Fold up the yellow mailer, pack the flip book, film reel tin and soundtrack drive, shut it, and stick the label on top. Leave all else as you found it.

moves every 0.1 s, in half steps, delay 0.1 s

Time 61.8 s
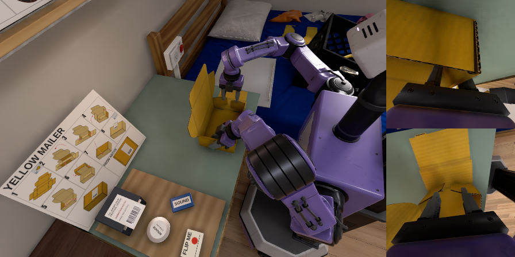C553 R524675416501600500594499467051e594639458 L500685364444581520468502405037e526586289

L494504487487500504490
L495502491492500502490
R498512499500500500500 L496500499499500498491
L496500501501498498491
L497500503502498499493
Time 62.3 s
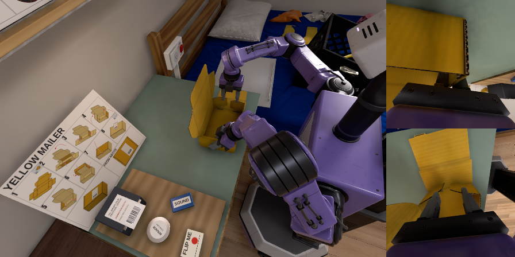C553 R524675416501600500595499467052e594639458 L499685362443581516468496405014e527586289

R498512501 L499500502500500500493e494502500
L499500502498500501494
hold
hold
hold
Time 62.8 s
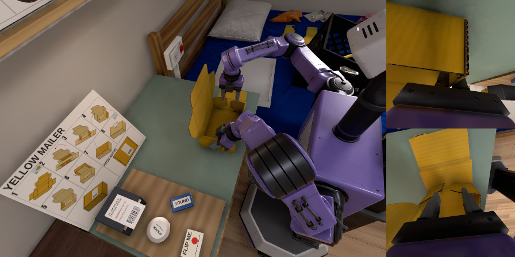C553 R524675416501600500594499467052e594639458 L499685362444581517468498405013e526586289

hold
L499508502498500501507
L499516502
L499522502
L499526502498500501507
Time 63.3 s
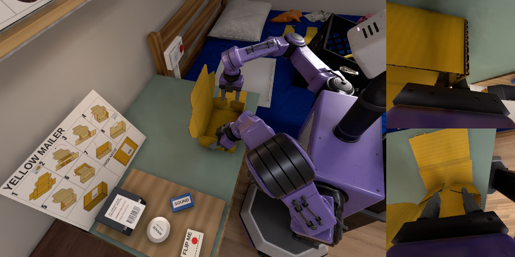C553 R524675416501600501594500467052e594639458 L499685362443581517468498405013e526586289

L499530502
L499530502498500499507
L497526503498500501500
L497524503
hold
